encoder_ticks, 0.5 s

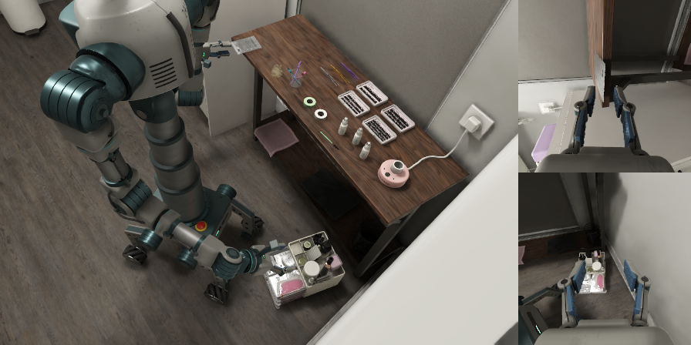R joints -1 0 6 83 54 -52 106, 476 -145 689, 59 57 -56, 70 -71 1, 64. L joints -2 -16 129 91 90 -79 -7, -78 555 769, 63 74 -23, -15 -18 -97, 31. Torso joints 410. Base. Camera 535 -558 1772, -20 51 -84, 91 41 3
2034,2050,2118,2994,2660,1452,3251,64,2028,1871,3516,3082,3073,1149,1967,31,410,0,0,2048

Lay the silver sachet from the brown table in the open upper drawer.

2034,2050,2118,2993,2660,1453,3250,64,2038,1882,3521,3082,3058,1146,1969,31,410,0,0,2048
